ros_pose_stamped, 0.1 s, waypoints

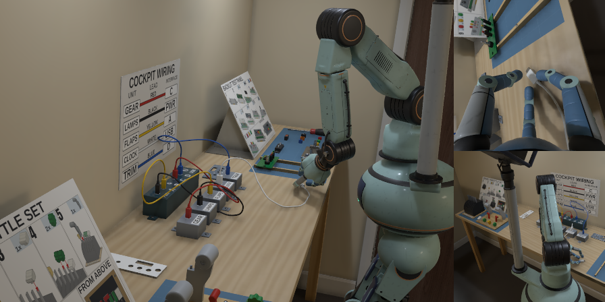R 288 38 30, 44 -63 -64, -37 52 -77, 28, tips 0 -22 147, 19 11 147, -19 11 147. Base. Camera 82 1816 636, 24 -93 -29, -96 -28 7
pose: {position: {x: 0.2879, y: 0.0376, z: 0.0300}, orientation: {x: -0.274, y: 0.864, z: -0.403, w: 0.125}}
gripper: {position: 0.0280}
thumb: {thumb_x: 0.0000, thumb_y: -0.0220, thumb_z: 0.1470}
index: {index_x: 0.0188, index_y: 0.0112, index_z: 0.1468}
middle: {middle_x: -0.0194, middle_y: 0.0107, middle_z: 0.1467}
base: {forward: 0.0000, left: 0.0000, turn_left: 0.000}

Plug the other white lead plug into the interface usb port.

pose: {position: {x: 0.2900, y: 0.0342, z: 0.0171}, orientation: {x: -0.273, y: 0.864, z: -0.403, w: 0.127}}
gripper: {position: 0.0287}
thumb: {thumb_x: 0.0000, thumb_y: -0.0226, thumb_z: 0.1469}
index: {index_x: 0.0192, index_y: 0.0115, index_z: 0.1468}
middle: {middle_x: -0.0200, middle_y: 0.0111, middle_z: 0.1466}
base: {forward: 0.0000, left: -0.0004, turn_left: 0.000}
